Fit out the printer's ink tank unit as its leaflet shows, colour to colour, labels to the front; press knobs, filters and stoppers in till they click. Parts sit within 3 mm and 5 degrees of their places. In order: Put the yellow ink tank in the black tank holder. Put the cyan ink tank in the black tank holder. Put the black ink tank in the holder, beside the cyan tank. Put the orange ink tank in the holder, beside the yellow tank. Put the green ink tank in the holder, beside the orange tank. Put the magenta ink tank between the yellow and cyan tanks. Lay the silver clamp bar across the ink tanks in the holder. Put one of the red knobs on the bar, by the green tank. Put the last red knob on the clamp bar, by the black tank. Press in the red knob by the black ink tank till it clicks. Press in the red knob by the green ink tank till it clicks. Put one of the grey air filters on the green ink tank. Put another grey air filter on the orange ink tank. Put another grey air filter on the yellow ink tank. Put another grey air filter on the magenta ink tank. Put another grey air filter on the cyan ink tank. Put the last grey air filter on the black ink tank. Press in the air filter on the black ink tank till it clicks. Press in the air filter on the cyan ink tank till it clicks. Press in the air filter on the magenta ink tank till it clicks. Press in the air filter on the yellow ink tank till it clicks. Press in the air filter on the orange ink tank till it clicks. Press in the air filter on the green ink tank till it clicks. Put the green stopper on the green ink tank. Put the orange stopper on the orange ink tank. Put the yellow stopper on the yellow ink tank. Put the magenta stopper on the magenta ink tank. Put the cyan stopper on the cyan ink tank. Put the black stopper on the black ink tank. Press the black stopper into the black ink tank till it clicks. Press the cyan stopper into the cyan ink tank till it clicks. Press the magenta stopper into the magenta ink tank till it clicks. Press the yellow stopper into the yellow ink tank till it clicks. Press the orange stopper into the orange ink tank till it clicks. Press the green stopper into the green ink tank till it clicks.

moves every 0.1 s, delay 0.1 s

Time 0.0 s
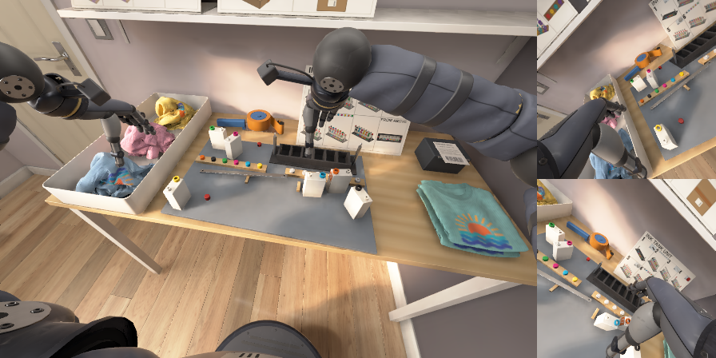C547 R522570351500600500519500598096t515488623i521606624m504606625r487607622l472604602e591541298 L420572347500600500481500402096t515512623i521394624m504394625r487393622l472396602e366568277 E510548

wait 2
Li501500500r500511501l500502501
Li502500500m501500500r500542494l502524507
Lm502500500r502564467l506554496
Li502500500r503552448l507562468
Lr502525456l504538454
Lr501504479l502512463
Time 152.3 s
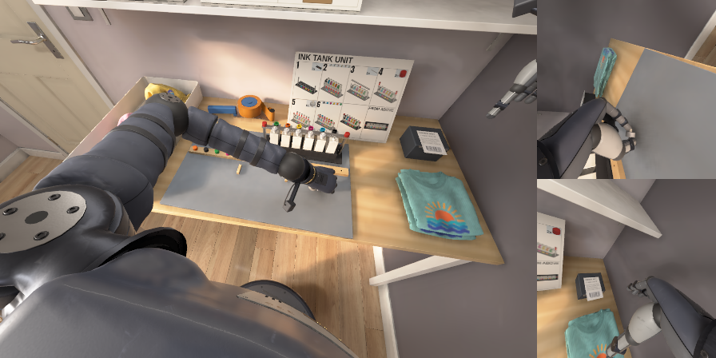C556 R629568347500600500582500557096t515488623i521606624m504606625r487607622l472604602e618539255 L542647342513589543404500528006t515469624i516440626m507456568r490459560l479460554e441572344 E527556

Lt500503500i500496500
Lt500504500i499495500
Lt500507500i499491500m500500502r500500502l500500502
Lt500505500m500499503r500501504
Lm500499503r500501505
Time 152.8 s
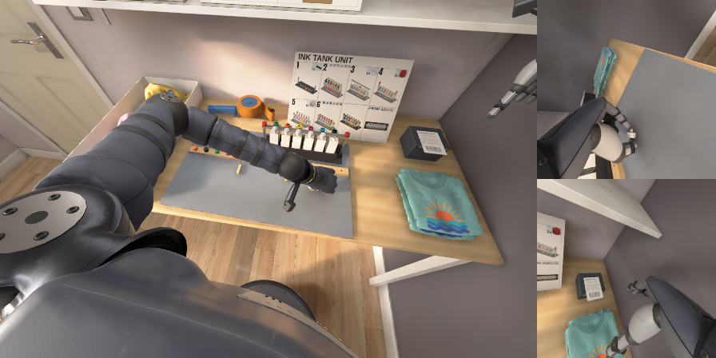C556 R629568347500600500582500557096t515488623i521606624m504606625r487607622l472604602e618539255 L542647342513589543404500528017t515476624i515432626m507456569r490460562l478460556e441572344 E527556

Lm500500502r500500502l500500502
Lm500500502r500500502
L500495500l500500502e501494502
L500489500m499500502e500490503
L500484500e499489503
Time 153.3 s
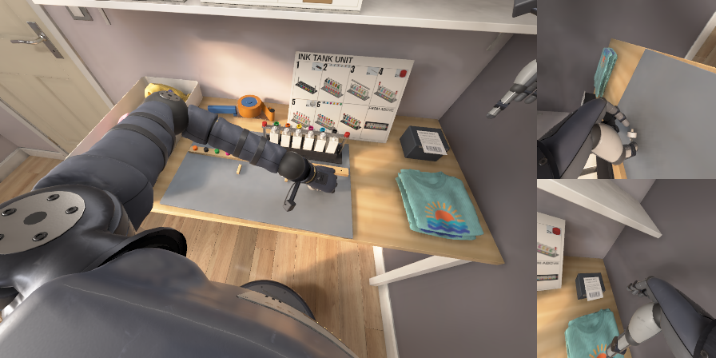C556 R629568347500600500582500557096t515488623i521606624m504606625r487607622l472604602e618539255 L542646342513589543404500528019t514477624i515430626m507456572r490460566l478460558e441571344 E527556

L499485500l500501501e499490502
L500490500m500501501e499494501
Le500496501
L500500499l501500500
Lm500500501
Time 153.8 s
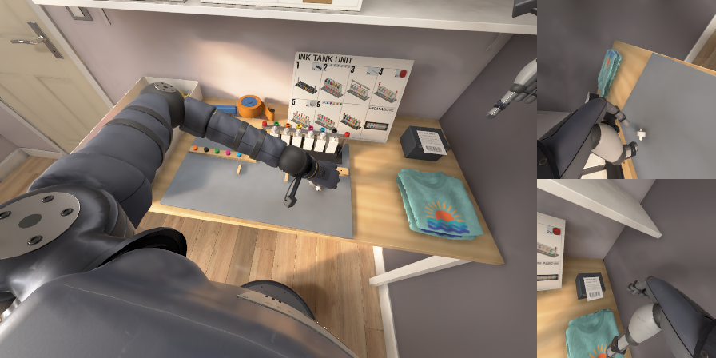C555 R629568347500600500582500557096t515488623i521606624m504606625r487607622l472604602e618539255 L542641342513589543404500528019t514477624i515430626m506457574r490460566l478461559e441567345 E527556

hold
hold
L500500499502497500500
L500500499504492500500t501498500i500502500
L501500498508486499500t501499500i500501500
L501500498511480499500
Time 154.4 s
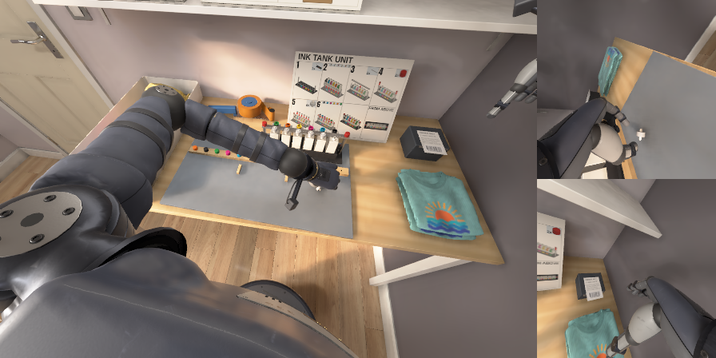C556 R629568347500600500582500557096t515488623i521606624m504606625r487607622l472604602e618539255 L542641342509587548402499520018t515476624i515430626m506457574r490460566l479461559e441572344 E527556

L502500497514476499500
L503500497515473500500e534530489
L504501497515472502500
L504501498515472504500
L503502498514475504500
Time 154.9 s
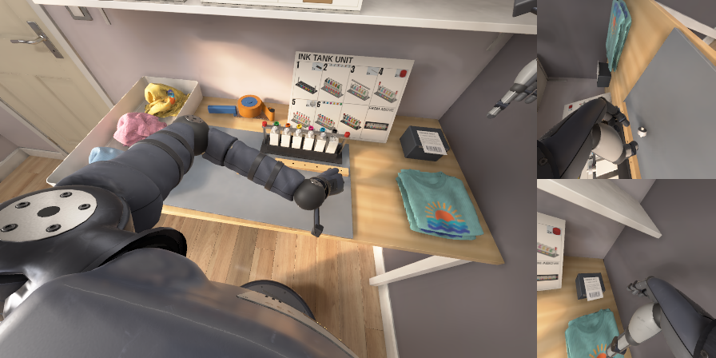C556 R629568347500600500582500557096t515488623i521606624m504606625r487607622l472604602e618539255 L542641341482573566403499475017t515476624i515430626m506457574r490460566l479461559e459587337 E527556

L503502498512479504500
L502502498508485504500e530508488
L501501499505491503500
hold
hold
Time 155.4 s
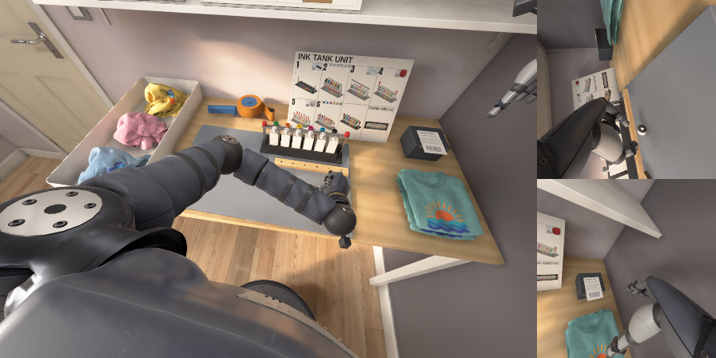C555 R629568347500600500582500557096t515488623i521606624m504606625r487607622l472604602e618539255 L542641341459561568415500448017t515476624i515430626m506457574r490460566l479461559e471592332 E527556

L500500500500500500500
hold
L500501499
L500504499
L500507500
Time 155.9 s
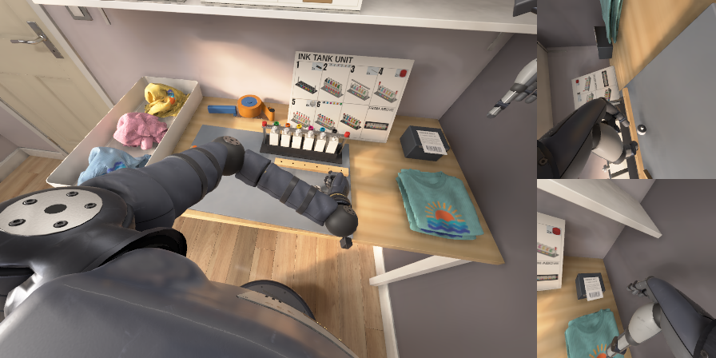C556 R629568347500600500582500557096t515488623i521606624m504606625r487607622l472604602e618539255 L542642341459561568415500448017t515476624i515430626m506457574r490460566l479461559e471592331 E527556

L500511500
L500514500
L499512500
L500508500
L500504500
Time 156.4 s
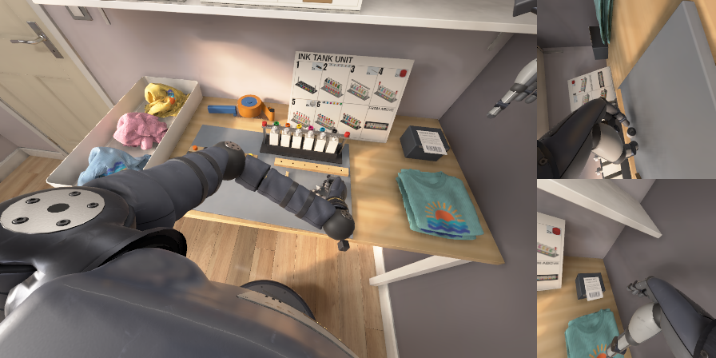C556 R629568347500600500582500557096t515488623i521606624m504606625r487607622l472604602e618539255 L542647341459561568415500448017t515476624i515430626m506457574r490460566l479461559e471594330 E527556

L500502500
hold
hold
Lt500496500i500505500
Lt500495500i500506500
Li500506500
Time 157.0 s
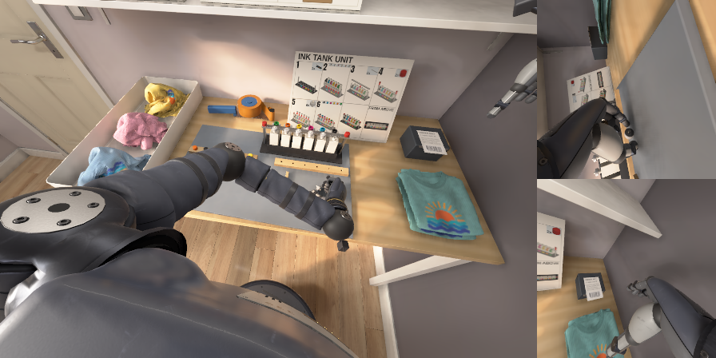C556 R629568347500600500582500557096t515488623i521606624m504606625r487607622l472604602e618539255 L542648341459561568415500448015t515474624i515433626m506457574r490460566l479461559e471595329 E527556

Lt500496500i500506500
Lt499496500i500506500
Lt499496500i500506500
Lt500499500i500503499
Lt501495499i501506498m500500499r500500499
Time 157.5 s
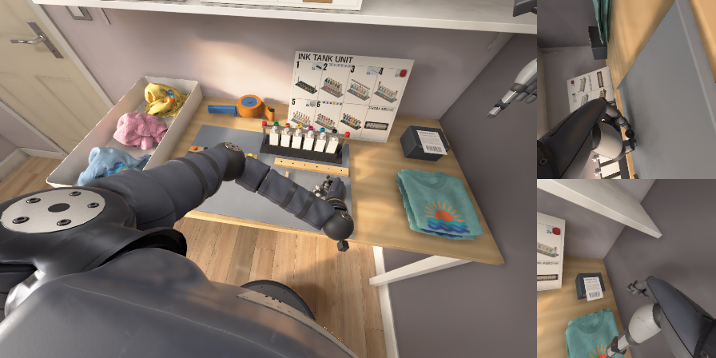C556 R629568347500600500582500557096t515488623i521606624m504606625r487607622l472604602e618539255 L542648341459561568415500448007t515470625i515440626m506457574r490460566l479461559e471595329 E527556

Lt502491497i502509496m500500497r500500497l500500497
Lt501490497i501508497
L500499500t501489497i501509498m500500497r500500497
L500496500i501509498m500500497r500500497l501499498
L500491500m500500497l501499498
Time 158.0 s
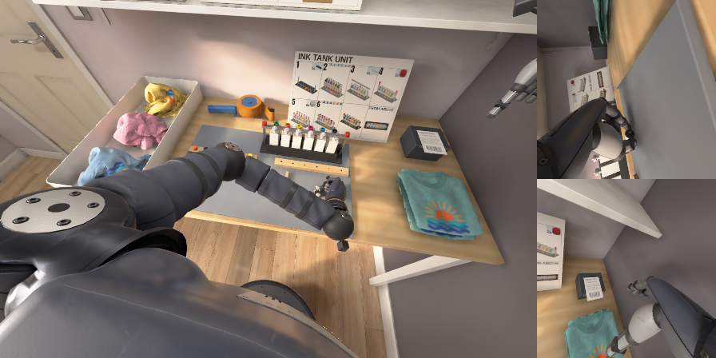C556 R629568347500600500582500557096t515488623i521606624m504606625r487607622l472604602e618539255 L542648341459561568415500448006t515469624i516441626m506456571r490460562l479460556e471595329 E527556

L500482500t501491498m500500497r500500497l500499498
L500473500e500487508
L499466500m500500497r500499497l500500498e501484510
L500461500e501483510
L500459500499500500500t500490497m500500497l500499498e501483509
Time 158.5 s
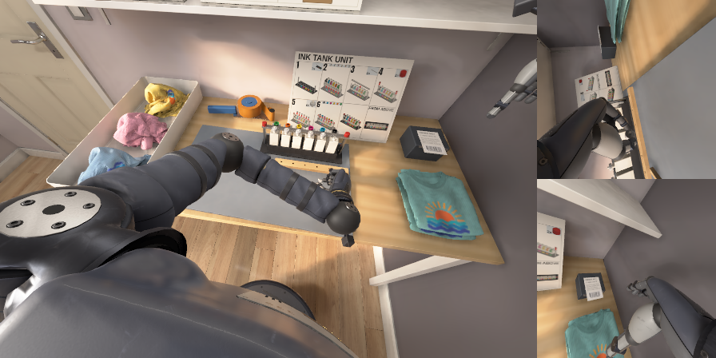C556 R629568347500600500582500557096t515488623i521606624m504606625r487607622l472604602e618539255 L542635341459561568415500448006t516469625i516441626m506456567r491460558l479459553e471590333 E527556

L500460502498500499500m500500497r499499499l500499498e500483509
L502467508493499496500e493486509
L504475515487499492500e485489509
L506485524480500488500m500499498r500499499
L506493530474500484500
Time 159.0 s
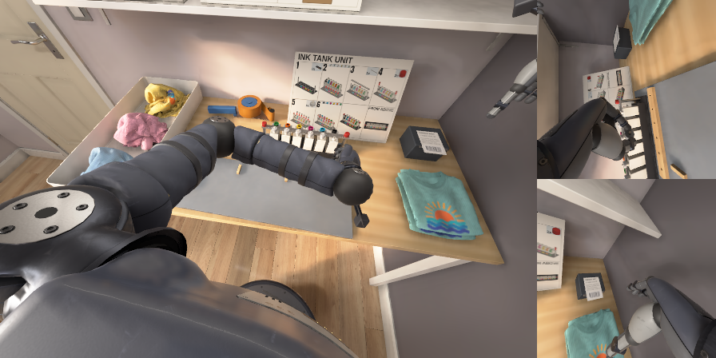C555 R629568348500600500582500557096t515488623i521606624m504606625r487607622l472604602e618539255 L543618345464573558415500448006t515469624i516441626m506456564r490459557l478458551e468582338 E527556

L507496534471500481500
L507497535471500481500
L508499536470500481500
L508500536470500480500
L507500536470500480500
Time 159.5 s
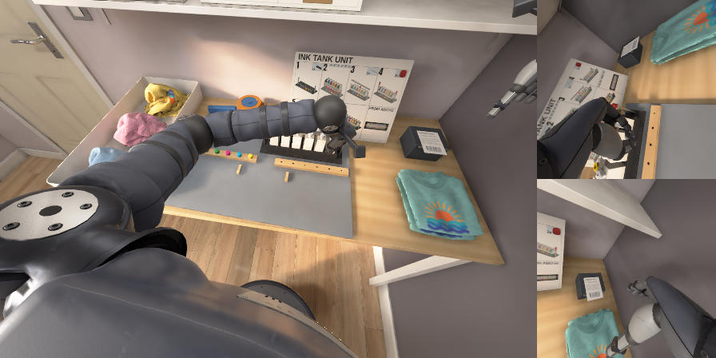C555 R629568347500600500582500557096t515488623i521606624m504606625r487607622l472604602e618539255 L549618361492599510415499448006t515469624i516441626m506455562r490458556l478458551e453583340 E527556

L507501536470500480500
L507502536471499480500
L508503534472499481500
L507506527477500485500
L505508519483500489500
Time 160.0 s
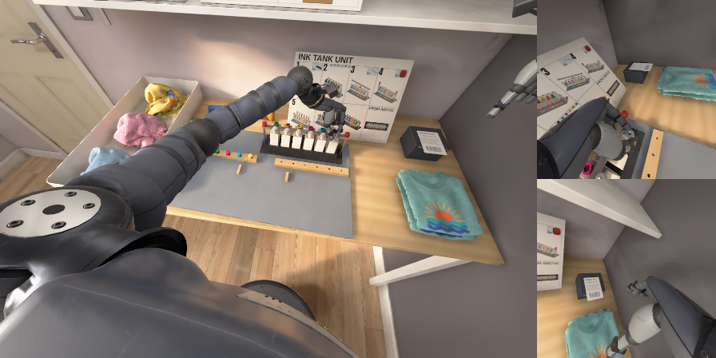C556 R629568347500600500582500557096t515488623i521606624m504606625r487607622l472604602e618539254 L554618377525588459415500448006t515469624i516441626m506455562r490458556l478458551e456585339 E527556

L503507510490499493500
L501505504
Lt502491498r500499499
hold
hold
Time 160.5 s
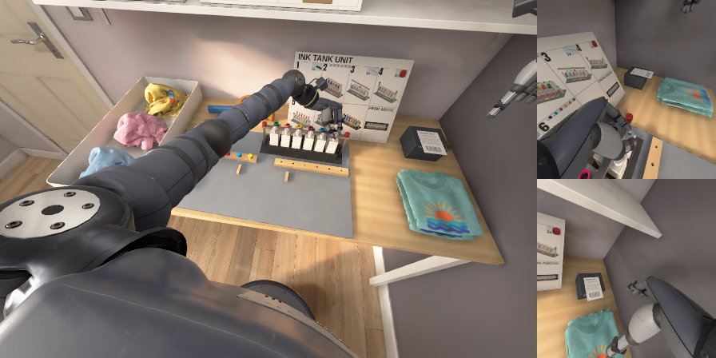C556 R629568347500600500582500557096t515488623i521606624m504606625r487607622l472604602e618539255 L556620381532579448415500448006t515469624i516441626m506455562r490458556l478458551e464585338 E527556

L500501500
hold
L501500500
L501500500
L501502501
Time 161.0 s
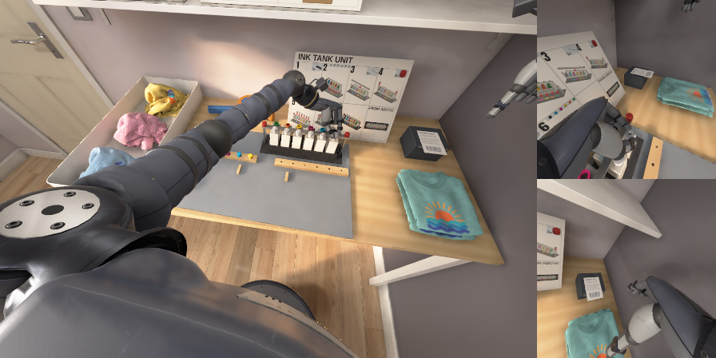C556 R629568347500600500582500557096t515488623i521606624m504606625r487607622l472604602e618539255 L556620381532579448415500447006t516469625i516441626m506455562r490457556l478458551e464585338 E527556

L501504501
L501505500
L500505499
hold
Lt498491497
